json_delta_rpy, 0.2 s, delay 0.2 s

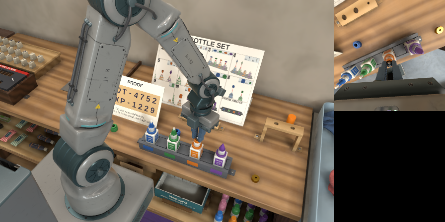R 369 -189 126, 1 0 -100, -31 -95 0, 14. Base. Camera -251 -364 832, 66 31 -68, 42 -91 0

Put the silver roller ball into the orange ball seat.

{"arm": {"position": {"x": -0.4, "y": 0.3, "z": 0.0}, "grip": 0.42}}
